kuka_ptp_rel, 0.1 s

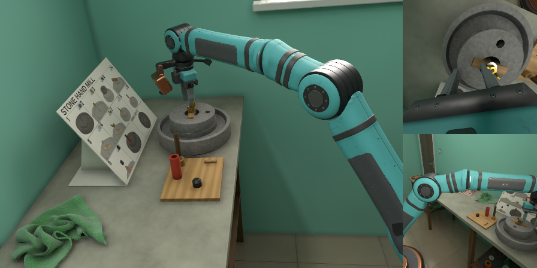R joints 25 33 58 0 89 -70, 893 -382 121, 0 0 -100, -71 70 1, 48. Camera 305 755 736, 38 -77 -51, -92 -38 -10

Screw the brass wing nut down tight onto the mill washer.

PTP_REL {A1 -0.59, A2 -1.09, A3 1.75, A4 -0.02, A5 -0.88, A6 -1.63}
